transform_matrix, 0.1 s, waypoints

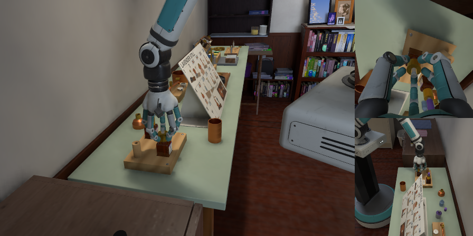R 553 150 862, -1 0 -100, 99 -13 -1, 38, tips 0 -28 147, 26 -8 146, 15 22 146, -16 22 147, -26 -9 146. Base. Camera 12 602 1258, 65 -62 -44, -71 -70 -5
matrix: 0.125 0.992 -0.008 0.553 0.992 -0.125 -0.004 0.150 -0.005 -0.008 -1.000 0.862; gripper: 0.038; thumb: 0.000 -0.028 0.147; index: 0.026 -0.008 0.146; middle: 0.015 0.022 0.146; ring: -0.016 0.022 0.147; little: -0.026 -0.009 0.146
base: 0.000 0.000 0.000

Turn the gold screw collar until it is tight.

matrix: -0.321 0.947 -0.006 0.553 0.947 0.321 -0.008 0.150 -0.006 -0.008 -1.000 0.862; thumb: 0.000 -0.027 0.146; middle: 0.016 0.022 0.147; ring: -0.016 0.023 0.147; little: -0.025 -0.008 0.147
